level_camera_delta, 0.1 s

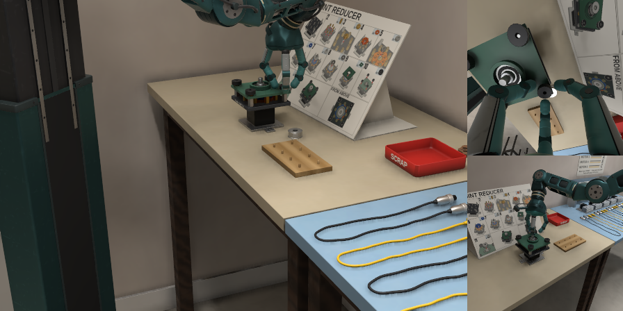R 113 513 1720, 1 100 0, 87 -1 -50, 36, tips 0 -26 153, 23 13 153, -23 13 153. Base. Camera 1477, -1 38 93, 100 3 0

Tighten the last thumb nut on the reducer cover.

R500499501500462500499t500501499i500500500m500500500 B500500500
